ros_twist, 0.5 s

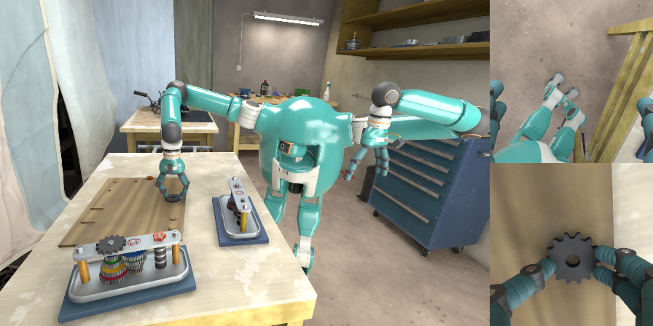R 429 -410 31, 1 -1 -100, -38 93 -1, 38, tips 0 -24 146, 12 31 147, -12 30 147. L 358 231 217, 0 0 -100, 69 -73 0, 126, tips 0 75 145, 12 -74 147, -12 -74 147. Base. Camera 1170 75 503, -90 -26 -36, -30 95 7

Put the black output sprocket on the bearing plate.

right_twist: {linear: {x: 0.000, y: 0.000, z: 0.009}, angular: {x: 0.00, y: 0.00, z: 0.00}}
right_gripper: {position: 0.022}
right_thumb: {thumb_x: 0.000, thumb_y: 0.020, thumb_z: -0.008}
right_index: {index_x: 0.000, index_y: -0.019, index_z: -0.004}
right_middle: {middle_x: 0.000, middle_y: -0.016, middle_z: -0.004}
left_twist: {linear: {x: 0.000, y: 0.000, z: 0.000}, angular: {x: 0.00, y: 0.00, z: 0.00}}
left_gripper: {position: 0.126}
left_thumb: {thumb_x: 0.000, thumb_y: 0.000, thumb_z: 0.000}
left_index: {index_x: 0.000, index_y: 0.000, index_z: 0.000}
left_middle: {middle_x: 0.000, middle_y: 0.000, middle_z: 0.000}
cmd_vel: {linear: {x: 0.000, y: 0.000}, angular: {z: 0.000}}
